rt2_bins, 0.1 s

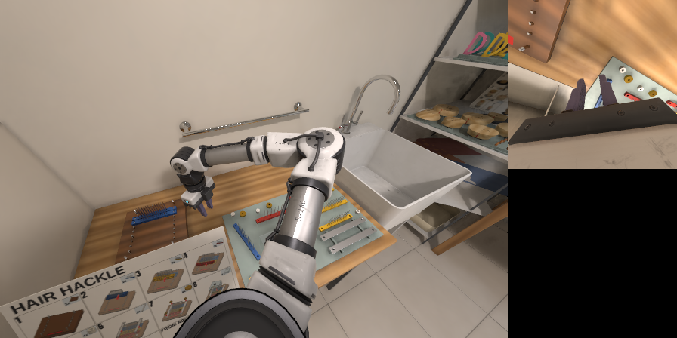R 650 88 890, -7 -9 -99, 82 -57 0, 26. Base. Camera 253 -15 1418, 74 -14 -66, -18 -98 0

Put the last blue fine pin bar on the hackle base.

0 116 109 127 126 130 110 194 128 128 128
